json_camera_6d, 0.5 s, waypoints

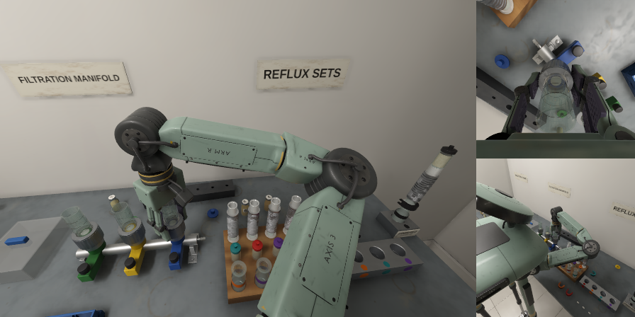R -162 157 452, 0 83 56, -55 47 -70, 50. Base. Camera 1353, 0 -83 -55
{"arm": {"position": [-0.162, 0.157, 0.452], "rotation": [0.838, 0.303, -0.453, -0.545, 0.465, -0.697], "gripper": 0.050}, "base": [0.000, 0.000, 0.000]}

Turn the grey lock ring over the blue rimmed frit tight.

{"arm": {"position": [-0.161, 0.158, 0.452], "rotation": [-0.008, 0.556, -0.831, -1.000, -0.005, 0.006], "gripper": 0.038}, "base": [0.000, 0.000, 0.000]}
